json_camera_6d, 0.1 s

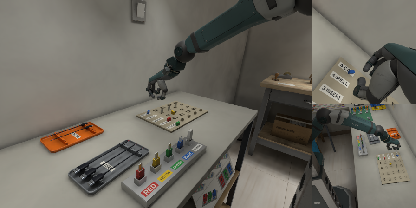R 1 -19 753, -5 94 34, -71 -27 64, 7, tips 18 31 106, 18 63 108, 6 44 74. Base. Camera 328, 5 -94 -35
{"arm": {"position": [0.001, -0.019, 0.753], "rotation": [-0.698, 0.217, -0.683, -0.715, -0.272, 0.644], "gripper": 0.007, "thumb": [0.018, 0.031, 0.106], "index": [0.018, 0.063, 0.108], "middle": [0.006, 0.044, 0.074]}, "base": [0.000, 0.000, 0.000]}

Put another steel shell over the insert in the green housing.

{"arm": {"position": [0.000, -0.019, 0.752], "rotation": [-0.697, 0.217, -0.683, -0.715, -0.272, 0.644], "gripper": 0.007, "thumb": [0.017, 0.031, 0.106], "index": [0.018, 0.063, 0.108], "middle": [0.006, 0.044, 0.074]}, "base": [-0.055, 0.000, -0.006]}
